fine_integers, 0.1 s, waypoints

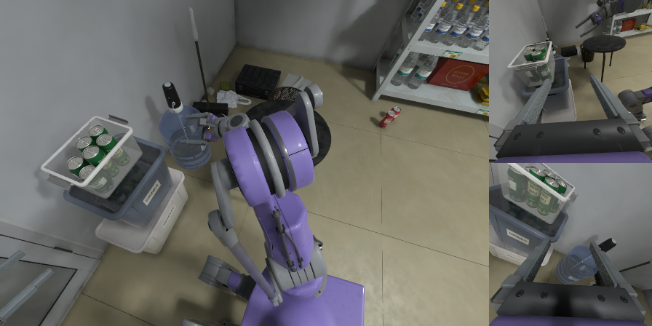R 387 -482 703, 91 -5 -40, 13 -90 41, 80. L 513 32 745, -8 -94 -32, -99 11 -5, 80. Camera 26 -65 1288, 17 -50 -85, -95 -31 0
38651,-48212,70268,23697,4954,15238,8000,51252,3230,74518,13324,-15394,10168,8000

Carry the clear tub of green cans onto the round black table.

38651,-48212,68068,23697,4944,15243,8000,51251,3230,74518,13305,-15380,10184,8000
